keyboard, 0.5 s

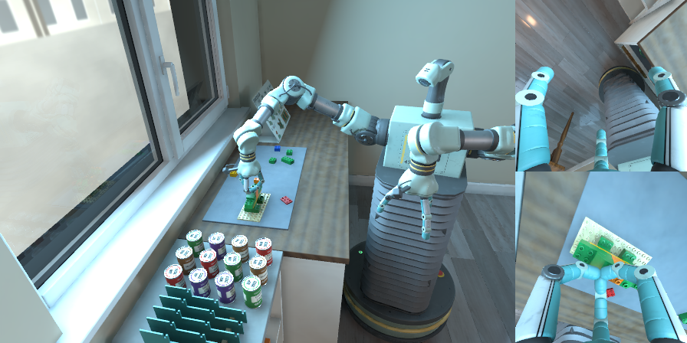R -78 730 1067, -1 100 0, 26 1 97, 1, tips 0 -10 133, 6 3 134, -7 3 134. L 396 601 712, 0 100 0, -90 0 45, 142, tips 0 82 147, 71 -41 147, -71 -41 147. Base. Camera 841, -4 51 86, 100 7 0

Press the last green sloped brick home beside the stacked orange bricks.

R> d1 f13 x1 thumb 0 2 -1 index -4 -2 -2 middle 3 -1 -2
